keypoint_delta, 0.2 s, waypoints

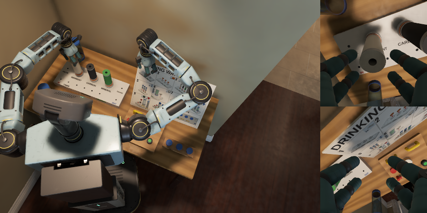R 8 1011 663, 0 100 0, 53 0 -85, 38, tips 19 -27 131, 19 28 131, -19 27 131, -19 -27 131. L -392 1138 790, 0 100 0, 77 0 -64, 45, tips 19 30 131, 19 -31 131, -19 -30 131, -19 30 131. Base. Camera 1322, 7 91 42, 100 -8 0

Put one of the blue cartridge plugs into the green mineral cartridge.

R500500500503500496498500504t500500500i500500500m500501500 L524460473501501508499501490t500500500i500500500m500500500r500501500 B500500500
